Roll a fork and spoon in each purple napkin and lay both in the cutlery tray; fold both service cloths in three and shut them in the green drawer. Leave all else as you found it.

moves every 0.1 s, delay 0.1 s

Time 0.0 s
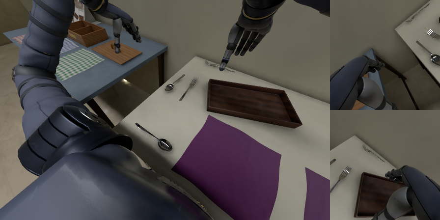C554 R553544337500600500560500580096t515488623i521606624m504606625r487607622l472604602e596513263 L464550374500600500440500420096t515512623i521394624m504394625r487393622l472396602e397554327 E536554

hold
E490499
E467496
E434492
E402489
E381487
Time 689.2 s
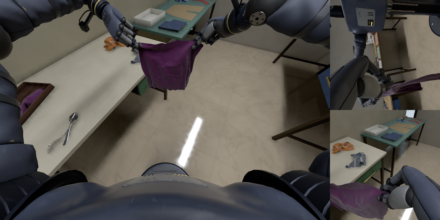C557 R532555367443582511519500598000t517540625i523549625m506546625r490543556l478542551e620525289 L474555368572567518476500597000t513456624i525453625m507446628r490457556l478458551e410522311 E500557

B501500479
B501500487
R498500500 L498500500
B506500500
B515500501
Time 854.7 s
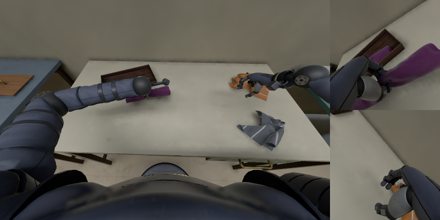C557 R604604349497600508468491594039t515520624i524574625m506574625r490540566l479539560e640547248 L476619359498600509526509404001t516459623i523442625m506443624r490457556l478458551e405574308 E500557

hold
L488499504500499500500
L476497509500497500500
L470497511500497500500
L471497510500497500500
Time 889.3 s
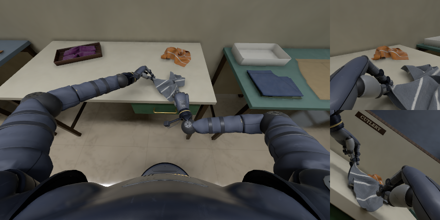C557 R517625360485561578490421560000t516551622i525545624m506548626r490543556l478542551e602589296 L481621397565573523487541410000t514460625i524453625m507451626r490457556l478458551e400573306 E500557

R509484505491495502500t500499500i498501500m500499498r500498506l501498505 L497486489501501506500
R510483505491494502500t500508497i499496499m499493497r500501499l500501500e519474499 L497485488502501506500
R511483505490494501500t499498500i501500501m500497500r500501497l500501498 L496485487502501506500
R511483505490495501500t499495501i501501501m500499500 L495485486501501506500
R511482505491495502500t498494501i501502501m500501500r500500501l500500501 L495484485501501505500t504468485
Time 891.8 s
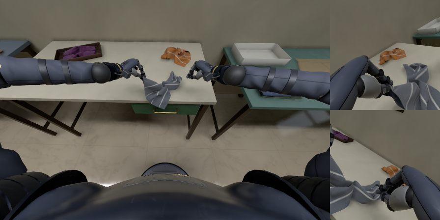C557 R535595367462588529473459587000t515547620i526551626m504549625r490541561l479540555e625544287 L473595371540587528470541414000t514459625i524453625m507451626r490457556l478458551e384532295 E500557

R494514485507503500500t497484502i501510502m499514503r500500502l500500501
R492521477511504500500t497469503i502523503m500529503r500500503l500500502
R491523474512504499500t500466501i501532501m500531501r499501503l500500503e501535493
R489523474513505499500t501477500i499526499m502521498r500500502l500500502e497532497
R487522476513505500500r500500502l500500502
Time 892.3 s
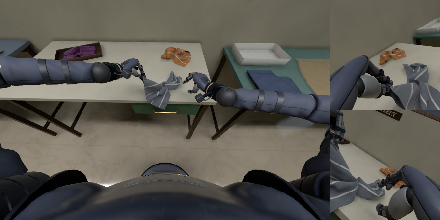C557 R532605358465582545477446581048t512515623i527574629m503580628r490541564l478540558e626557285 L473595371540587528470541414000t514459625i524453625m507451626r490457556l478458551e384533295 E500557

R487522478512504500500t501497500i498506498
R487522480512504499500t501500501i499502499r500499501
R487522481513504499500m501499500r500499501l501499501
R487521483513505499500t501501501
R486521485512505499500m501499499e480532504
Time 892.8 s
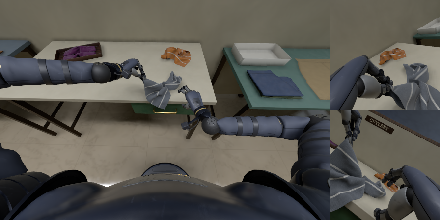C557 R525617347471569566483428568060t514509624i524584626m505585626r490540566l479539560e621577284 L473595371540587528470541414000t514459625i524453625m507451626r490457556l478458551e384533295 E500557

R485521487512504499500t501501501i499500500m501499499
R485521489512504499500
R486520491512504500500
R485520493512505500500
R483521495511505501500
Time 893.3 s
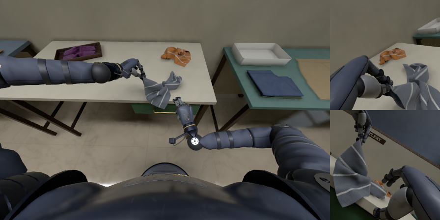C557 R517627341478552583488415551058t515510625i524584626m507583625r490540566l479539560e608594285 L473595371540587528470541414000t514459625i524453625m507451626r490457556l478458551e384532295 E500557

R481522496510504501500e468524501
R480523497510504501500e466522501
R480522497510504502500
R480520498510504502500
R482517498509504502500
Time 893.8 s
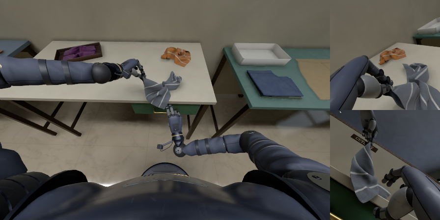C557 R507639340484533593494406533058t515510625i524584626m507583625r490540566l479539560e590609284 L473595370540587528470541414000t514459625i524453625m507451626r490457556l478458551e384533295 E500557

R486513498509504502500
R490508500508503501500
R494503502
R496501505501500500500
R497501510
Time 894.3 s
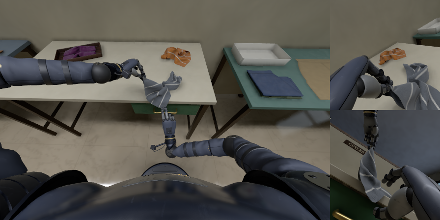C557 R501643340488521597497402521058t515510625i524584626m507583625r490540566l479539560e575616282 L473595371540587528470541414000t514459625i524453625m507451626r490457556l478458551e384533295 E500557

R498500513
R498500516
R498500519
R499500521
R500500517
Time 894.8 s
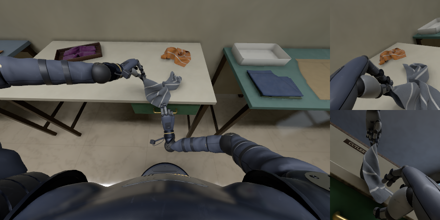C557 R499643349488520597497402520058t515510625i524584626m507583625r490540566l479539560e572615285 L473595371540587528470541414000t514459625i524453625m507451626r490457556l478458551e384533295 E500557

R501499509
hold
R500500500
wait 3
Rt500499500i500501500
Rt501506500i500498500m500497500r500500499l500500499
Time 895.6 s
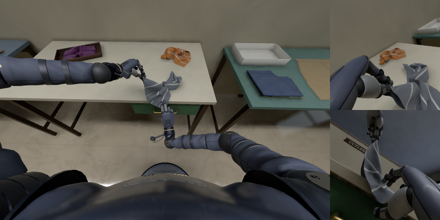C557 R499644352488521597497402520058t515510625i524584626m507583625r490540566l479539560e571614286 L473595371540587528470541414000t514459625i524453625m507451626r490457556l478458551e384533295 E500557

Rt500500499i500500499m500498500r499500500
Rt500504500i500498500m500497500r499500500
Rt501514498i500492499m500492498r500501498l500501498
Rt500502500i500499500m500499500r501500500l500500501
Rt500507499i500495499m500495499r500500499l500500499
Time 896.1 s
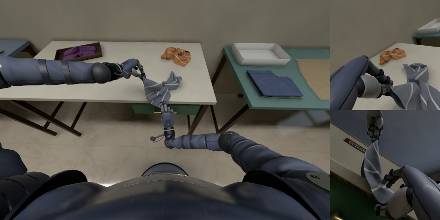C557 R499644352488521597497402520042t516520624i524578625m506577624r490540565l478539558e571614286 L473595371540587528470541414000t514459625i524453625m507451626r490457556l478458551e384533295 E500557

R500499500t499495501i500500501m500502501r500500501l500500501
Rt500499500i500499500m500500501e500498504
R500498500t500504500i500498500m500498500l501500500
R500498500t500501500i500498500m500499500l501500500
Rt501508499i500495500m500496499r500500499
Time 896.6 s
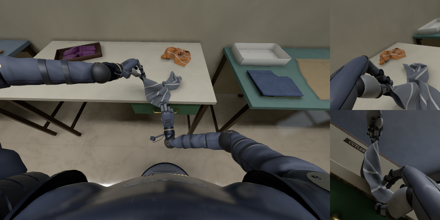C557 R499643352488521597497402520040t515521624i524577625m506576625r490540566l479539559e571613287 L473595371540587528470541414000t514459625i524453625m507451626r490457556l478458551e384533295 E500557

R500499500t500500501i500499500m500499500r500500501
R500498500t500502500i500498500m500499500
R500498500t500509498i500495499m500495499r500500498l500500499
Rt500503500i500495500m500496500r499500500l500500501
R500499500t500502500i500496500m500496500r500500501l500500501
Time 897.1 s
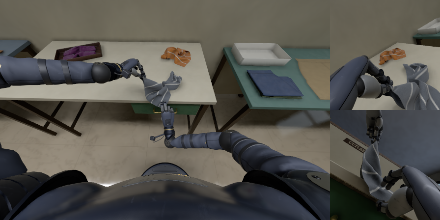C557 R499642353488521597497402520028t515528623i524571625m506571624r490540565l479539559e572613287 L473595371540587528470541414000t514459625i524453625m507451626r490457556l478458551e384532295 E500557

R500498500t500500501i500497500m500497501r500500501l500500501
Rt500502500i500496500m500496500
R501499500t500503500i500496500m500496500
R500499500t500503500i500496500m500496500
R500498500t500503500i500496500m500496500
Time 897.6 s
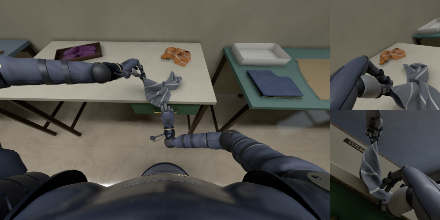C557 R499641353488521597497402520021t515529624i524565625m506566625r490540566l479539560e572613287 L473595371540587528470541414000t514459625i524453625m507451626r490457556l478458551e384533295 E500557

R500498500t500503500i500496500m500496500
Rt499503500i500496500m500496500
R500499500t499503500i500496500m500496500
R500498500t500503500i500496500m500496500
R500498500t500504500i500495500m500496500
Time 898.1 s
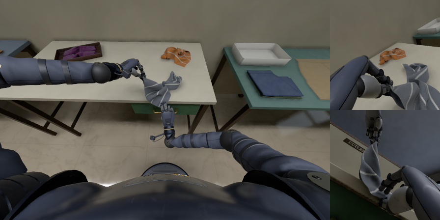C557 R499641353488521597497402520010t515534624i524559625m506559625r490540566l479539560e573613288 L473595371540587528470541414000t514459625i524453625m507451626r490457556l478458551e384532295 E500557

R500498500t500504500i500495500m500496500
Rt500504500i500495500m500495500
Rt500504500i500495500m500495500
Rt500504500i500495500m500495500
Rt500504500i500494499m500495500
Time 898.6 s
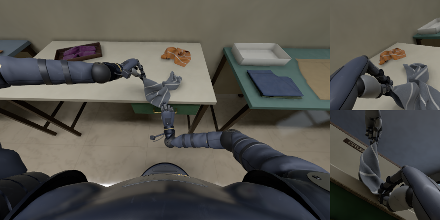C557 R499640353488521597497402520000t515539624i524552626m507553625r490540566l479539560e573612288 L473595371540587528470541414000t514459625i524453625m507451626r490457556l478458551e384533295 E500557

Rt500506500m500494500
Rt500507499
Rt501513496i498495498m499493496r500500499l500500499
Rt502525490i496489495m498488492r500500497l501500497
Rt504534484i494485493m497483489
Rm497482490r500500497l501501497
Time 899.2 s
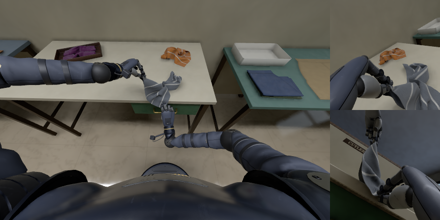C557 R499640353488521597497402520000t515539626i525548625m508552627r490540565l479539559e573612288 L473595371540587528470541414000t514459625i524453625m507451626r490457556l478458551e384533295 E500557

Ri494487494r500500497
R501498500498500500500r500500497l500500498
R502492501495500499500r500500497l500500498
R504487501492499499500i495487494l500500498
R505486501490498499500r500501497l500501498
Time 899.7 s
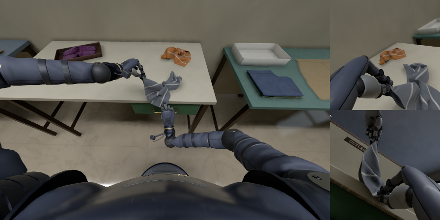C557 R500639353488524596497403524000t514539625i523547625m506552627r490540560l479540555e575612288 L473595371540587528470541414000t514459625i524453625m507451626r490457556l478458551e384532295 E500557

R504487501490498499500l500501498
R504487501491499499500r500501498l500501498
R503488501492499499500r500501498
Rl500501499
Rr499501499
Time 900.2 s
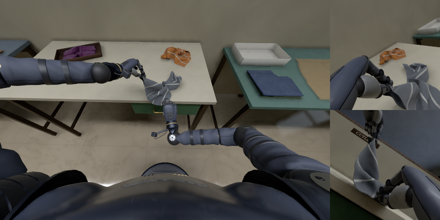C557 R502632353486541590494409541000t515539625i525546624m506552627r490541557l478541552e585607290 L473595371540587528470541414000t514459625i524453625m507451626r490457556l478458551e384533295 E500557

R500500500r499502499
hold
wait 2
R510486504494499500500e516487505 L500497499499499501500
R519472508488498501500e531476507 L499494499497498501500
R523466508487498502500e534473505 L500491499497498500500
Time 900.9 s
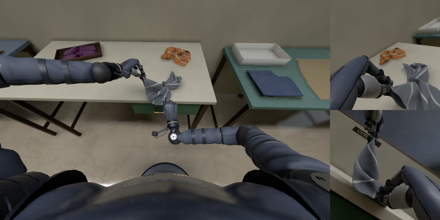C557 R504630354485545588493411545000t515539625i525546624m506552627r490543556l478542551e589604291 L473595370539588527471540413000t514459625i524453625m507451626r490457556l478458551e385531295 E500557

R522467507487498501500e531473504 L500490498497498500500
R520468508487498501500e528472504 L499490498497497501500e503488499
R518468508487498501500e526471503 L499490499497497501500e503489499
R518469508487498501500e523469503 L500489499496498500500e503488498
R518469507487498502500e522468502 L500488498496498500500
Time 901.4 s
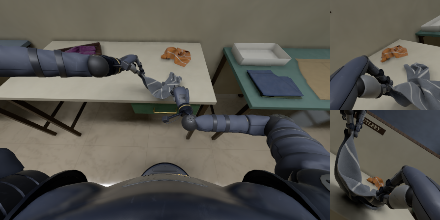C557 R515612358481565573493425566000t515539625i525546624m506551627r490543556l478542551e605589293 L472590370538590524475535410000t514459625i524453625m507451626r490457556l478458551e386524295 E500557

R517469507486498502500e520466502 L500487498497498500500
R516470506486498501500 L499487498497498500500e503488497
R514470506487498501500 L498487499497498501500e502489496
R513471506487498501500 L498486499497497501500e503488496
R512471505486499501500 L500486499497498500500e502489496
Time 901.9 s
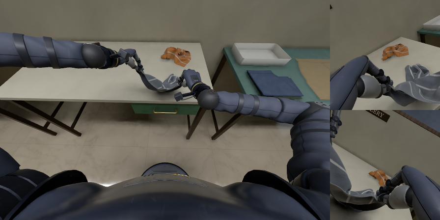C557 R524596361476581554492443582000t515539625i525546624m506551627r490543556l478542551e616570294 L471583369537591519478529407000t515459625i524453625m507451626r490457556l478458551e388517293 E500557

R511471504486499501500 L500485499497498500500e500493496
R510472504490499502500 L499484499497498499500e497497495
R509472503493499503500 L498484498497498499500e495501495
R509472502494499504500 L499484498498498499500e495503496
R509473503494500504500 L499483498498499498500e495502495
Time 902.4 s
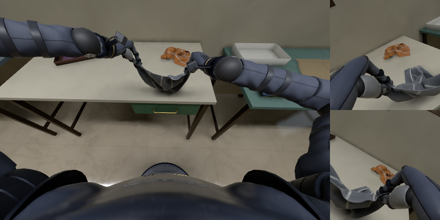C557 R529580362472589535492461592000t515540625i525546624m506551627r490543556l478542551e620555293 L471574368536592516483523404000t515459625i524453625m507451626r490457556l478458551e387514290 E500557

R509473503495500503500 L499481498498499498500
R508474503495500503500 L498480499498498498500
R507474503495500503500 L499479499498498498500
R507473502495500503500 L499478498498498498500
R507473502495500504500 L498477498498498498500
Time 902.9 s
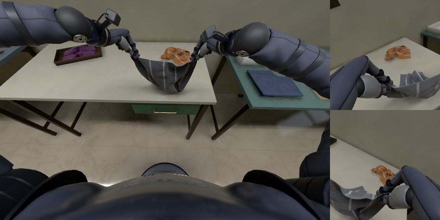C557 R534565364466590526494470595000t515540625i525546624m506551627r490543556l478542551e622548291 L470564367539591513487520403000t515459625i524453625m507451626r490457556l478458551e385513287 E500557

R506474502494500504500 L498477499498499498500
R505475502494499503500 L499475499498499498500e501491494
R504475502495499503500 L498475499498498498500
R503475501495500503500 L498475498498498498500
R502476500496500503500 L498476498498498498500
